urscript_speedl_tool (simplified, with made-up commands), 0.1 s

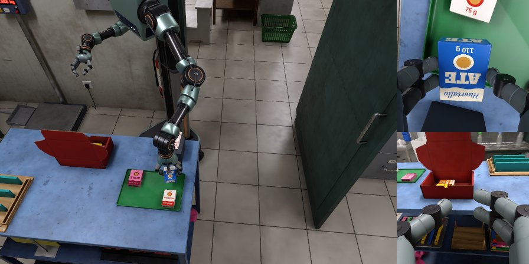R -679 1013 1296, 0 21 -98, -100 0 0, 24, tips 0 -21 146, 12 20 147, -12 20 147. L -157 1165 730, 1 100 -2, -99 0 -12, 50, tips 0 34 145, 12 -33 147, -12 -33 146. Base. Camera 1248, -1 77 64, 100 2 0

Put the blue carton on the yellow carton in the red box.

right: speedl(in_tool([0.000, 0.000, 0.000, 0.00, 0.00, 0.00]), a=5)
right: rq_move(207)
right: set_thumb([0.000, 0.000, 0.000])
right: set_index([0.000, 0.000, 0.000])
right: set_middle([0.000, 0.000, 0.000])
left: speedl(in_tool([-0.132, 0.193, -0.050, -0.02, 0.18, 0.11]), a=5)
left: rq_move(183)
left: set_thumb([0.000, 0.000, 0.000])
left: set_index([0.000, 0.000, 0.000])
left: set_middle([0.000, 0.000, 0.000])
set_base([0.000, 0.000, 0.00])
